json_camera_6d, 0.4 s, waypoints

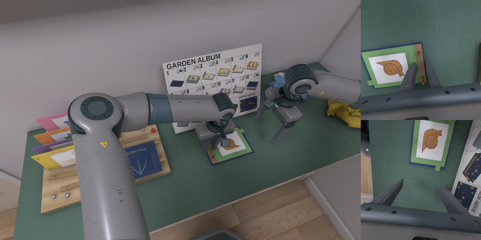R 338 33 762, -2 58 82, -32 -78 54, 104. L 117 114 776, -1 58 81, -95 26 -19, 27. Base. Camera 1522, 1 -57 -82
{"right": {"position": [0.338, 0.033, 0.762], "rotation": [-0.948, 0.252, -0.195, -0.319, -0.778, 0.542], "gripper": 0.104}, "left": {"position": [0.117, 0.114, 0.776], "rotation": [0.320, 0.773, -0.548, -0.947, 0.256, -0.192], "gripper": 0.027}, "base": [0.000, 0.000, 0.000]}

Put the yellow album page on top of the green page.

{"right": {"position": [0.338, 0.033, 0.762], "rotation": [-0.948, 0.253, -0.194, -0.319, -0.778, 0.541], "gripper": 0.104}, "left": {"position": [0.062, 0.084, 0.722], "rotation": [0.460, 0.726, -0.512, -0.888, 0.370, -0.273], "gripper": 0.027}, "base": [0.000, 0.000, 0.000]}
